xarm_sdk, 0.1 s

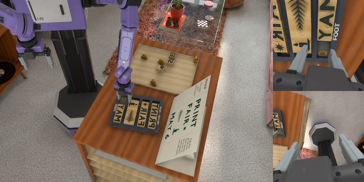R 489 -2 412, 0 0 -100, 0 -100 0, 94. L 446 351 81, 0 0 -100, -41 -91 0, 51. Base. Camera 1226 341 1156, -61 6 -79, 8 100 1
right.set_servo_cartesian([489.5, -1.6, 411.8, -179.9, 0.0, -0.1])
right.set_gripper_position(850)
left.set_servo_cartesian([445.6, 351.4, 80.7, -179.8, -0.2, -24.2])
left.set_gripper_position(460)
base.move(0.0, 0.0, 0.0)

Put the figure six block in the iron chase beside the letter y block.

right.set_servo_cartesian([489.3, -0.8, 412.0, -180.0, 0.0, -0.1])
left.set_servo_cartesian([393.7, 398.6, 82.5, -180.0, 0.3, -39.7])
base.move(0.0, -0.1, 0.0)
